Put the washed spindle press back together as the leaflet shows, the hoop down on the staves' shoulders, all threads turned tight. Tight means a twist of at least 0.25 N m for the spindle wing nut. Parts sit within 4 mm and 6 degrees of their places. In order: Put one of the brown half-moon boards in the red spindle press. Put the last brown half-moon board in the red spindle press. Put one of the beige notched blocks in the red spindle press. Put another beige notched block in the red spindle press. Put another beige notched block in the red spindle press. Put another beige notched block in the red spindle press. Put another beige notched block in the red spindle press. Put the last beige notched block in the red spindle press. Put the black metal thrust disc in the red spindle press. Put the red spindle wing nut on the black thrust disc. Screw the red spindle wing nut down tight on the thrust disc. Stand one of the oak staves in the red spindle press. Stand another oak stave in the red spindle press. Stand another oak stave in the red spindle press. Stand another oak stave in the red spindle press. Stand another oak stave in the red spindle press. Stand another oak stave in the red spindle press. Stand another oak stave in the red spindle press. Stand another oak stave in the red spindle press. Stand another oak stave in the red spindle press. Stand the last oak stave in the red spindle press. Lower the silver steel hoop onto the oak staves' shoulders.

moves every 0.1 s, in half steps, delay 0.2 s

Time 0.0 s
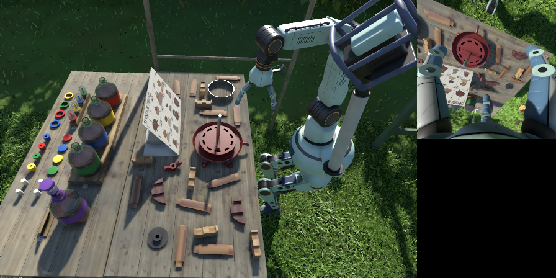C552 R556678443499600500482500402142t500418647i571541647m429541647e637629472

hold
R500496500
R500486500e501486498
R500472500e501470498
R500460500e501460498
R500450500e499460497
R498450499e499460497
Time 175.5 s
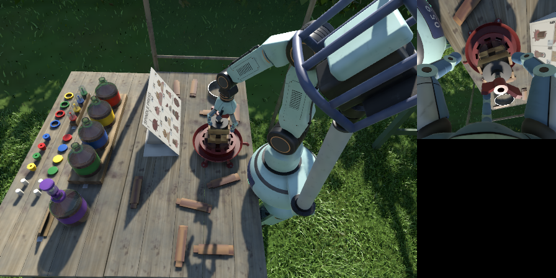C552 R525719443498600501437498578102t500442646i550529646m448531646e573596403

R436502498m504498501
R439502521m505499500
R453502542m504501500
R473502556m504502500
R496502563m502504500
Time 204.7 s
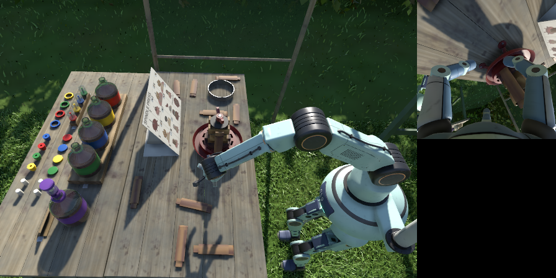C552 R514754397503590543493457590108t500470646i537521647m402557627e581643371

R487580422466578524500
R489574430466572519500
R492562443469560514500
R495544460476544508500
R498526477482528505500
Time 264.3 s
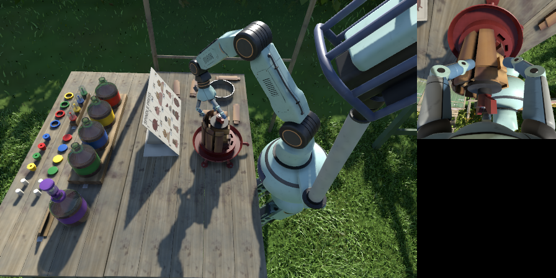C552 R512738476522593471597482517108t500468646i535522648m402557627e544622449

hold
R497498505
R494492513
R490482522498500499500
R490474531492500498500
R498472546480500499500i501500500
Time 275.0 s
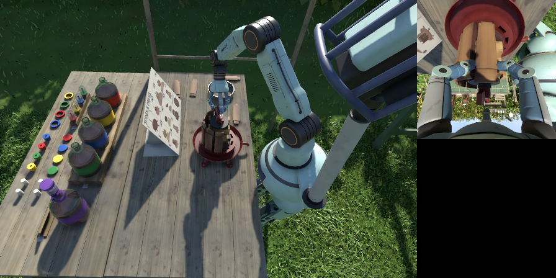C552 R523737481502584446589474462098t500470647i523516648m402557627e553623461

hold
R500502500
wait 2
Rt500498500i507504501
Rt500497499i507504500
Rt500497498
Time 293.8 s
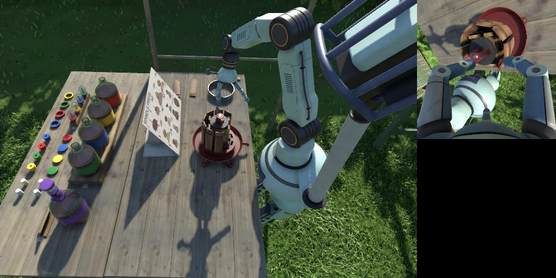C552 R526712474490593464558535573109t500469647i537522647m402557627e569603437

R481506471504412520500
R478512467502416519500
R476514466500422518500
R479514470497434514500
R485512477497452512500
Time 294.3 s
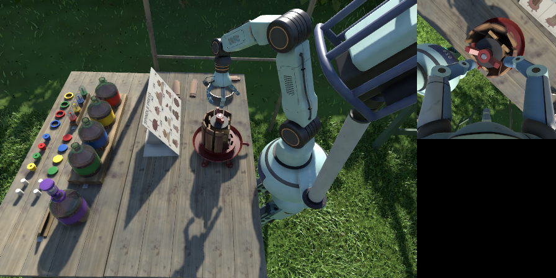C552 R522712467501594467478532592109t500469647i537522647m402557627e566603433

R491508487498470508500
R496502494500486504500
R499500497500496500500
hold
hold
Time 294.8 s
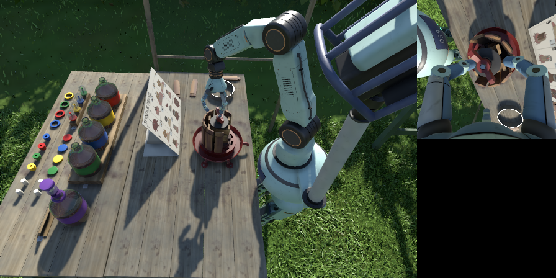C552 R518715462506594467441529575109t500469647i537522647m402557627e563604433

hold
B499499500
B499497500
B499494500
B499491500
B498488500
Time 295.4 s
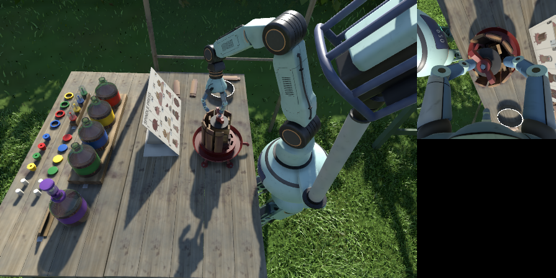C552 R518715462506594467441530575109t500469647i537522647m402557627e563604433

B497485500
B497483499
B496482499
B496480500
B496477500
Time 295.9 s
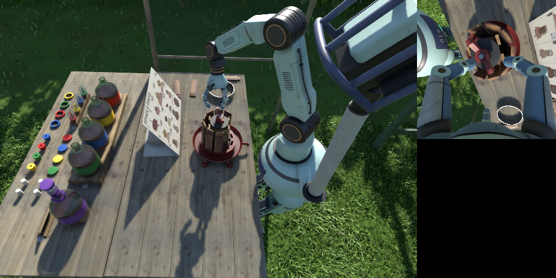C552 R520715470506594467441530575109t500469647i537522647m402557627e565604440

B495474499
B495472499
B495471500
B494470500
B494468499
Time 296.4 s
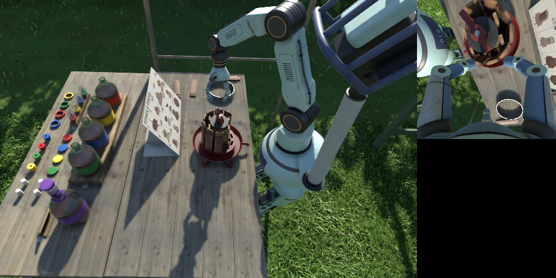C552 R523715483506594467441530575109t500469647i537522647m402557627e568604453

B494466499
B493465499
B493464500
B493463500
B493462499
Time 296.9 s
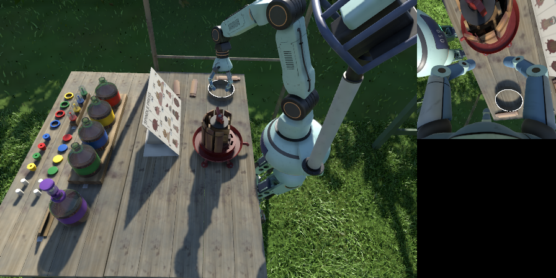C552 R527715501506594467441530575109t500469647i537522647m402557627e572604471

B493461499
B493460499
B492461499
B492461499
B493460500
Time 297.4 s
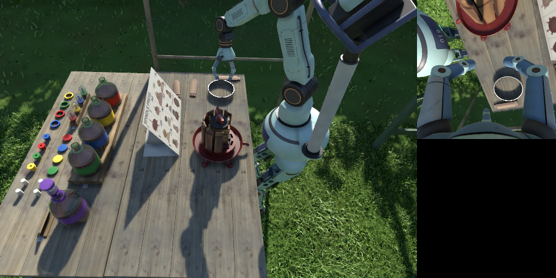C552 R532715522506594467442530575109t500469647i537522647m402557627e576604492

B493460500
B493461499
B493462499
B493463499
B493463499
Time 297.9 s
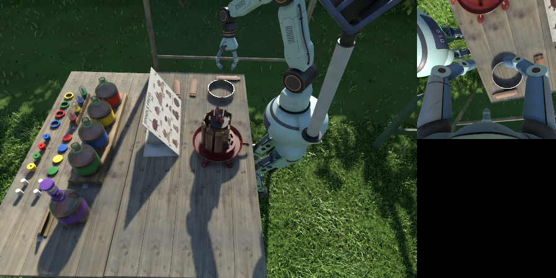C552 R537715544506594467442530576109t500469647i537522647m402557627e581604514

B493464499
B493465500
B494467500
B494469499
B494470499
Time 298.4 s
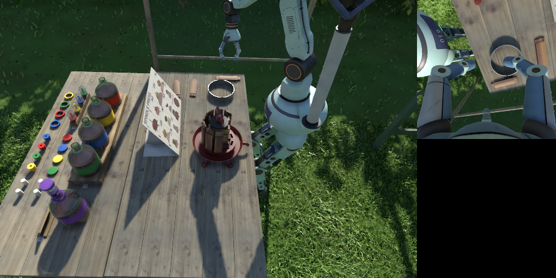C552 R541715564506594467442530576109t500469647i537522647m402557627e586604534

B495471500
B495474500
B495476499
B496478499
B497480500
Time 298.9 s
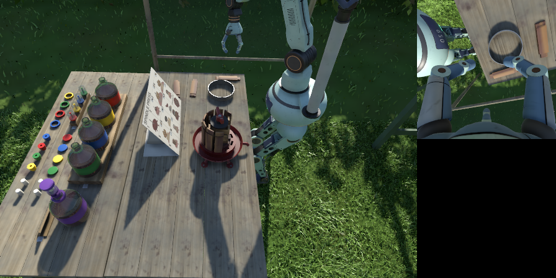C552 R545715580506594467442530576109t500469647i537522647m402557627e590604550

B497482500
B497485500
B497487500
B498490500
B499492499
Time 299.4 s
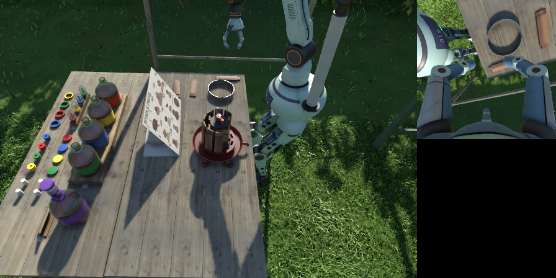C552 R548715591506594467442530576109t500469647i537522647m402557627e592604560

B499495499
B499497500
hold
hold
hold
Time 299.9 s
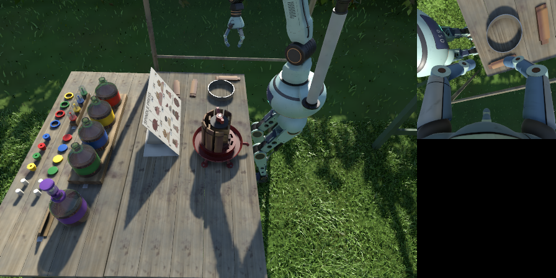C552 R549715595506594467442530576109t500469647i537522647m402557627e593604564

R493508497501490503500
R486516493501478507500
R472528489500462513500
R460540483502446519500
R451550478504430524500
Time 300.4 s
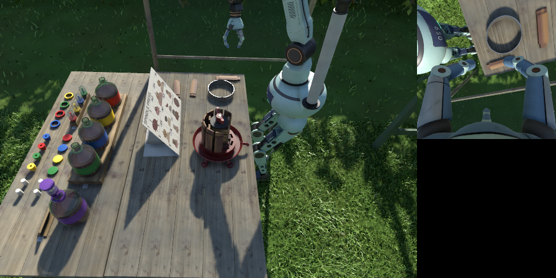C552 R547716594506595468436528571109t500469647i537522647m402557627e592605565

R446556474503420526500
R442560472503414526500
R442560474504416524500
R442560474505414522500
R442558474503416521500
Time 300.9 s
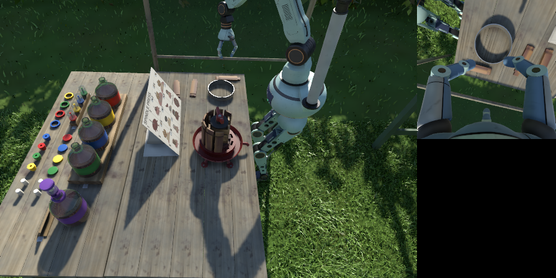C552 R534730588506596474402510514109t500469647i537522647m402557627e581611566

R440560473503414521500
R442560474504414520500
R442560474505414518500
R442558474504414515500
R443558475504414515500
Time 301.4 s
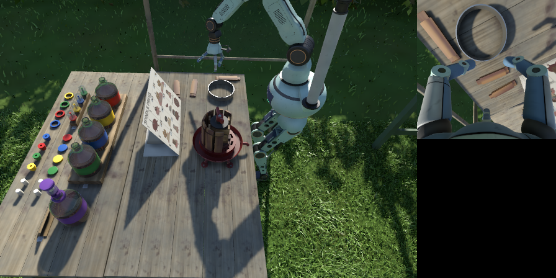C552 R517747581505598482423493437109t500469647i537522647m402557627e566621566

R443560475505414513500
R442560474506414512500
R442560474504412511500
R442560474505412509500
R443558475505416509500
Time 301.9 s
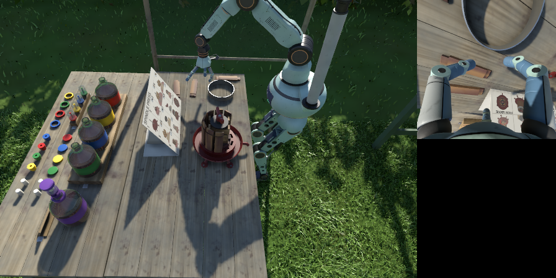C552 R501763574505599491495491401109t500469647i537522647m402557627e552635562

R450552476504424506500
R459544480505434504500
R469532485503452504500
R479520492501470503500
R491510496501486503500
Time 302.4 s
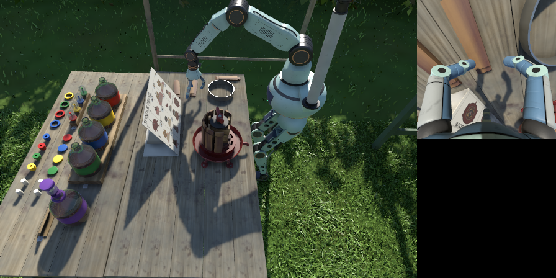C552 R487778567504600498566496425109t500469647i537522647m402557627e541652557

R498502499502496501500
hold
hold
hold
R498504495
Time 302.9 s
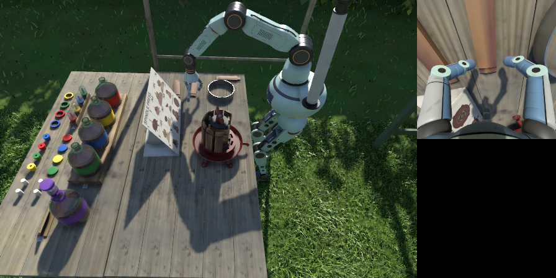C552 R484781566503600500576497435109t500469647i537522647m402557627e540655556

R496508489499498502500
R495516487
R497522488500498500500
R499522493
R499516497
R500510500
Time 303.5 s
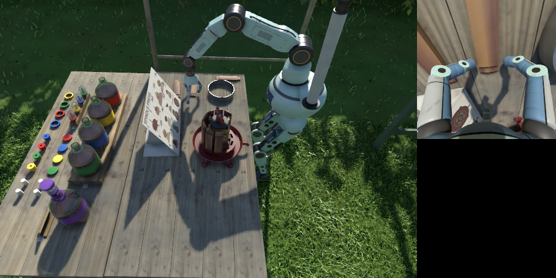C552 R483784564503600499577498436109t500469647i537522647m402557627e539657554

hold
Rt500501499
Rt500502498
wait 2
Rt500499501
hold
Rt500498501i493496500
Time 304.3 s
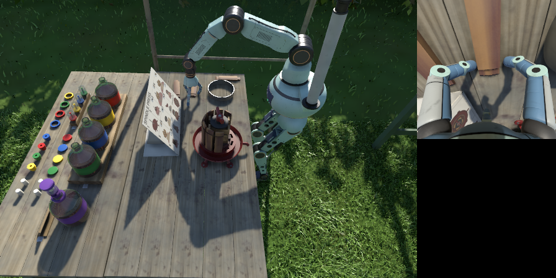C552 R483787564502600499577498436108t500470645i537522647m402557627e538659554

Ri494496501
Ri494496501
Ri494496501
Ri493496500
Ri492495499
Ri492495498
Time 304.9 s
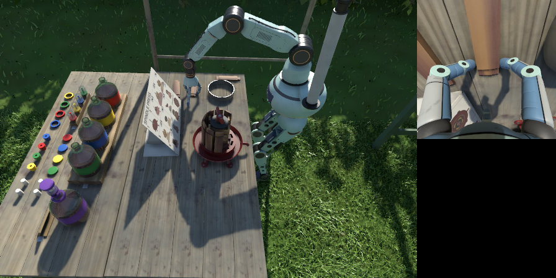C552 R483787564502600499577498436103t500469646i529517648m402557627e538659554

Rt500502500i491494497
Rt500504500i491494497
Rt500506499i491493497
Rt500508498i492492496
Rt500509497i493491496
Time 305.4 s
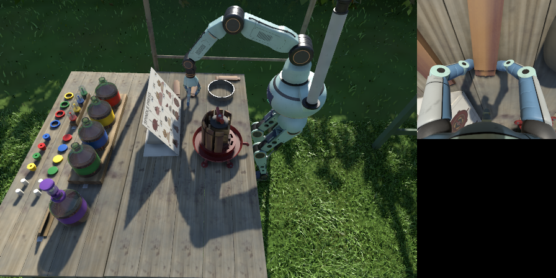C552 R483786564502600499577498436099t500468647i522515647m402557627e538659554

Rt500510497i493489496
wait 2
R500498500
R498492499503500499500
R498482499507500499500
R499468497515500496500
R502454496525498494500
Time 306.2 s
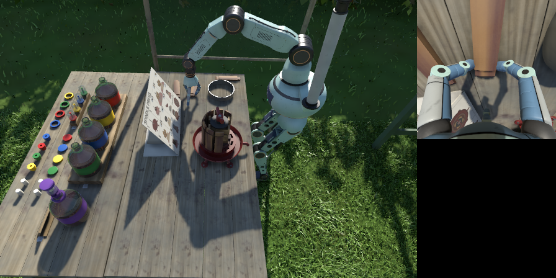C552 R483785564503600501577499436098t500469646i522515647m402557627e538658554

R500440496532498493500
R500434496531500495500
R498430499514500498500
R499430502490500502500
R501432507464502505500
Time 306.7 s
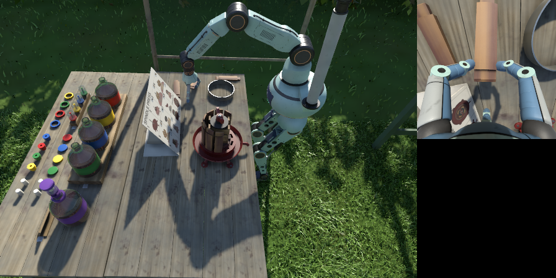C552 R483771563506597524577510437098t500469646i522515647m402557627e540651546

R503434508448502506500
R500438509450502507500
R499448506461500508500
R499462502475500506500
R499476502488500503500
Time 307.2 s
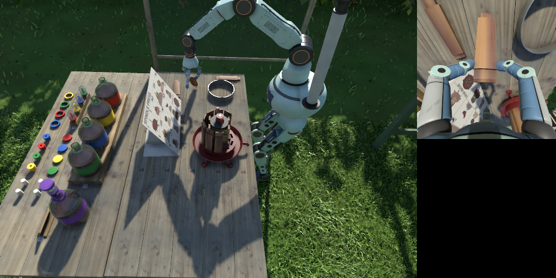C552 R483753564501599489576492436098t500469646i522515647m402557627e548638555

R499488502
hold
hold
R500496500
R500488500
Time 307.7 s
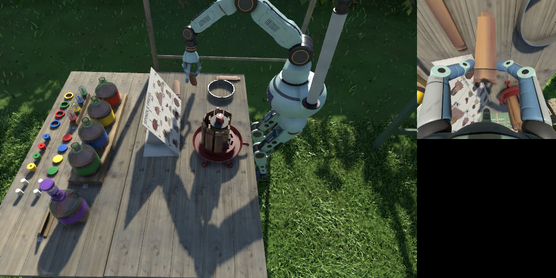C552 R483748564499598481577488437098t500469646i522515647m402557627e551635558

R500478500
R499474502
R499478502
R500484500
R500492500
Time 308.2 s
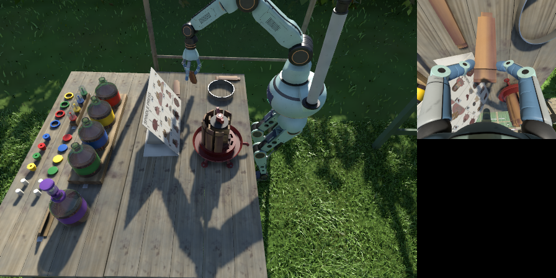C552 R483744564499598481577488437098t500469646i522515647m402557627e552633558

hold
hold
B496500500
B483500501
B467500503
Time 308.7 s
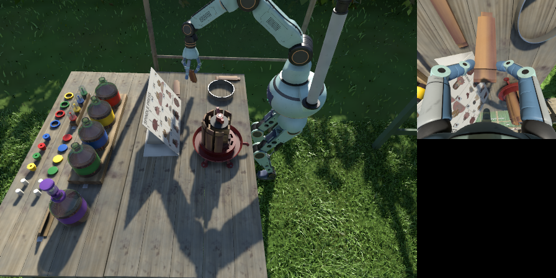C552 R483742564499598481577488437098t500469646i522515647m402557627e553632558

B457501504
B455501503
B463501502
B479500502
hold
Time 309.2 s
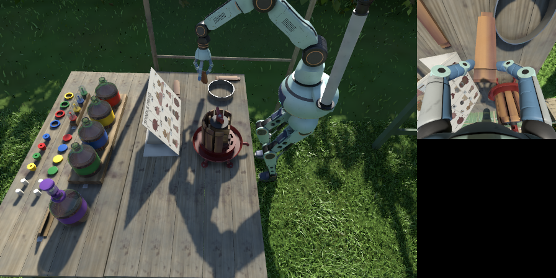C552 R503742562499598481577489438098t500469646i522515647m402557627e570632556

hold
hold
hold
hold
hold
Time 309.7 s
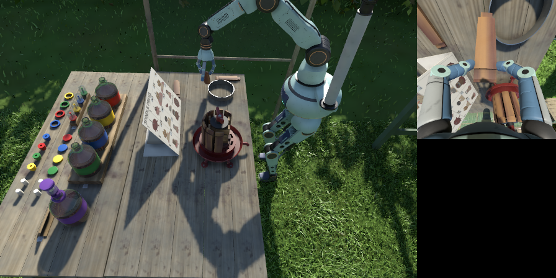C552 R505742561499598481578488438098t500469646i522515647m402557627e575632556

hold
R505496489500504500500
R514488476499508502500
R524478456498514504500
R531470440500520504500
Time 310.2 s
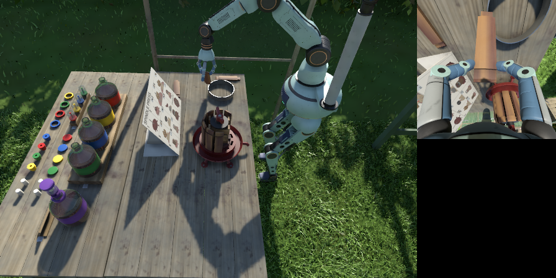C552 R506742560499598480576488437098t500469646i522515647m402557627e576632555

R539464423499526506500
R545458413499530506500
R547454407499532506500
R547456407499530506500
R547456407498530508500
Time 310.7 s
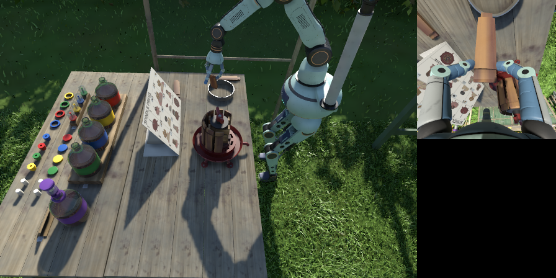C552 R516732540488598481560492421098t500469646i522515647m402557627e588618546

R546458409498530508500
R547456407499532506500
R545456406500532504500
R547456407499532506500
R548460410501532507500
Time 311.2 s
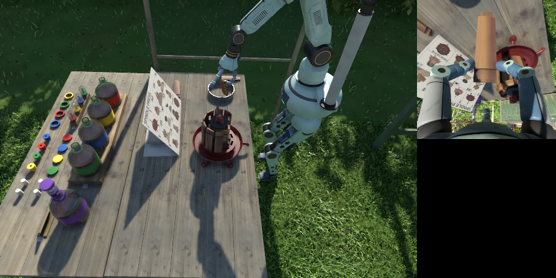C552 R528720515476596486535495407098t500469646i522515647m402557627e606605536

R555468413501532507500
R563478421498532508500
R575492432495534511500
R582504442493534514500
R568518446489530517500
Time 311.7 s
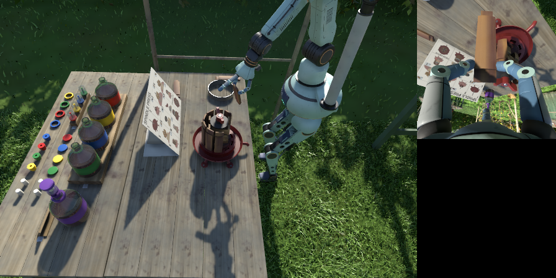C552 R543712491465594495506497400098t500469646i522515647m402557627e621600531

R542528449486524520500
R507538450481514520500
R478542449479506521500
R459546451481500522500
R447548454481498522500
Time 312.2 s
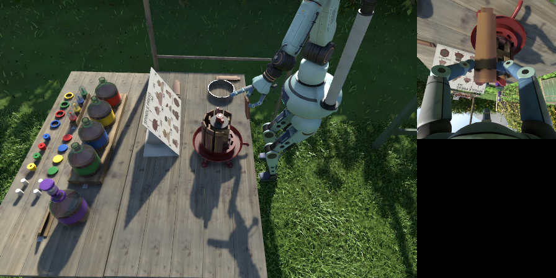C552 R554718477448585493487484402098t500469646i522515647m402557627e624600526

R447544463483498516500
R454536476488498510500
R467526486
R478516494
R489506499499500502500
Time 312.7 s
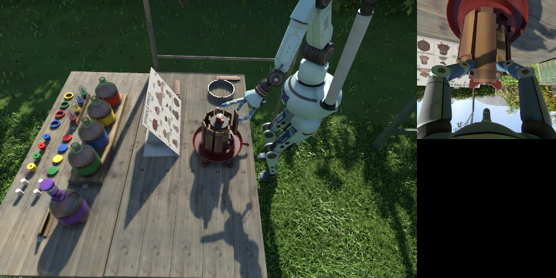C552 R542730466437575481492469405098t500469646i522515647m402557627e611608513

hold
hold
hold
hold
hold
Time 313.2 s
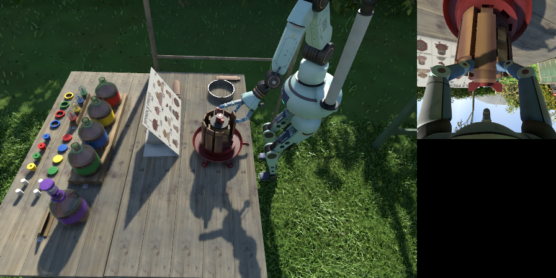C552 R540731466436575480493469405098t500469646i522515647m402557627e608610511

hold
R501504498
R502506496500498500500
R502506496
R502506501
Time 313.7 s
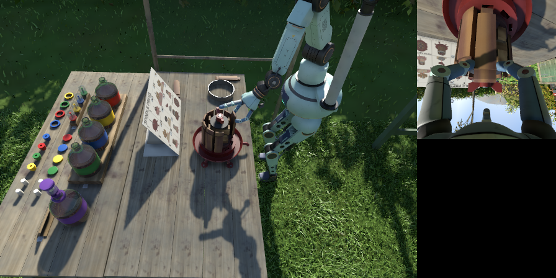C552 R540732465436575480493469405098t500469646i522515647m402557627e608610511

R502508501
R500510500
R500512500
R500512500
R500514500
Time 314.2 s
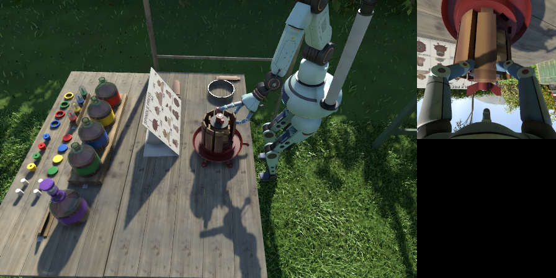C552 R540734465437575480493469405098t500469646i522515647m402557627e606611510

R500516500
R500516500
R500512500
hold
hold
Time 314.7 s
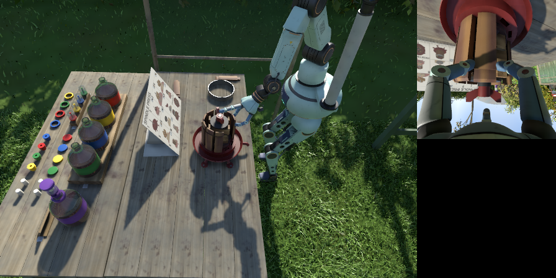C552 R540738465437575480493469405098t500469646i522515647m402557627e604613508

Rt500499500i506503500
hold
Ri505503499
Rt500501500i506503500
Ri507504500
Rt500500501i508505501
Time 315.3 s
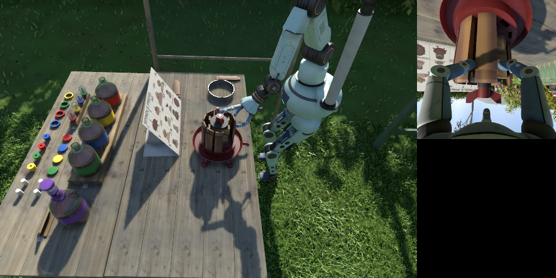C552 R540738465437575480493469405102t500468646i527517647m402557627e604614507

Rt500499500
hold
hold
hold
R505496503t500501500
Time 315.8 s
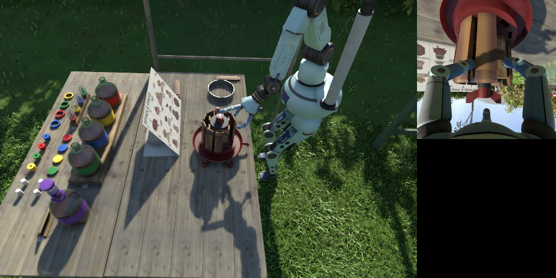C552 R540738465437575480493469405109t500468646i536523647m402557627e604614507

R513492504
R522480506
R528468511501502498500
R529452523504504495500i501500500
R530440535511504492500i501499500
R524432547514506489500
